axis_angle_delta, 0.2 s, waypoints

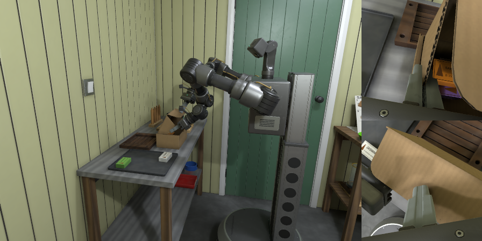R 547 -12 216, 38 42 -82, 74 -67 0, 0. L 571 101 117, 81 3 -59, 3 -100 -1, 2. Base. Camera 148 1344 522, 28 -93 -25, -96 -29 0

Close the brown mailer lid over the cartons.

right position: 1.4 0.0 -3.0; rotation: 0.21 -0.22 -0.95 3.7
left position: 0.0 0.0 0.1; rotation: 0.11 0.93 0.34 0.4; gripper: 0.0
base: 0.0 0.0 0.0
